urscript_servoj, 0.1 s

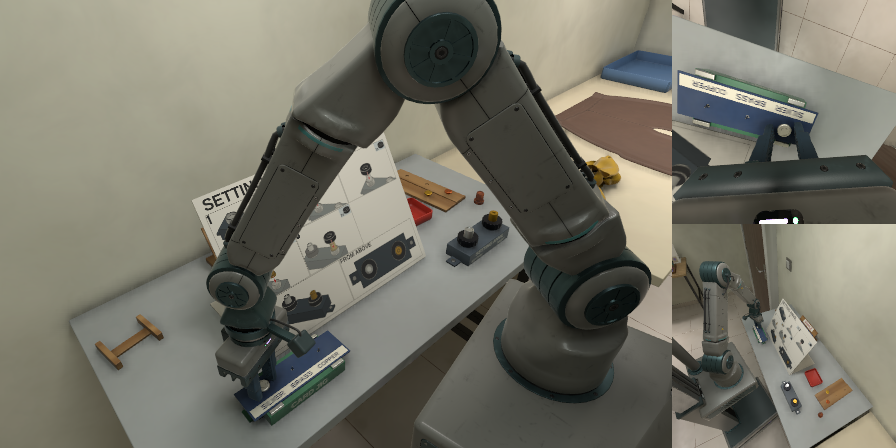R joints -46 32 -8 119 10 29 19, 397 275 42, 0 1 -100, -19 98 1, 28. Torso joints 548. Base. Camera 38 530 647, 51 -63 -59, -79 -61 -2
servoj([-0.8031, 0.5535, -0.1466, 2.0834, 0.1677, 0.5124, 0.3381])
rq_move(189)
set_torso([0.548])
set_base([0.000, 0.000, 0.0000])

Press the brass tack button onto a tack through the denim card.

servoj([-0.8036, 0.5281, -0.1522, 2.0880, 0.1608, 0.5331, 0.3396])
set_base([0.000, 0.000, -0.0003])
